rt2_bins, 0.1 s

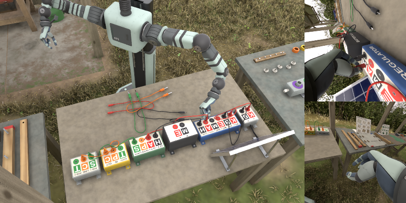R 350 -367 255, 5 53 -85, 99 -10 0, 14, tips 12 21 104, 13 58 105, 6 36 62, -8 34 55. L 309 655 100, 51 48 -71, -71 70 -4, 1, tips 13 -31 105, 13 -51 106, 6 -38 52, -8 -36 46. Base. Camera 1078 703 1238, -52 -27 -81, -46 89 0

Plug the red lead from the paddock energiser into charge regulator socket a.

0 128 128 128 128 128 128 210 128 128 128 128 128 128 128 128 128 128 128 128 128 128 128 128 127 128 255 128 128 128 128 128 128 128 128 128 128 128 128 128 128 128
